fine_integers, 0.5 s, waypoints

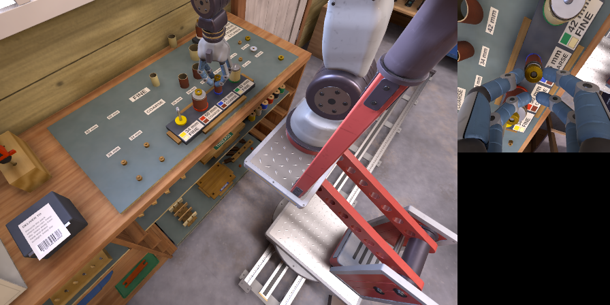R 637 58 934, 0 0 -100, -91 -42 0, 22, tips 18 -19 147, 18 19 147, -18 10 144, -18 -11 144. Base. Camera 228 465 1444, 32 -38 -87, -75 -66 1
63708,5751,93399,26487,-16890,-31,2213,1781,-1878,14713,1842,1935,14734,-1842,995,14352,-1842,-1096,14357,0,0,0

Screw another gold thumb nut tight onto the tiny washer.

62576,4425,93484,31304,-2453,-34,2953,1781,-2244,14663,1842,2251,14681,-1842,2114,14635,-1842,-2139,14614,5,-1,-5
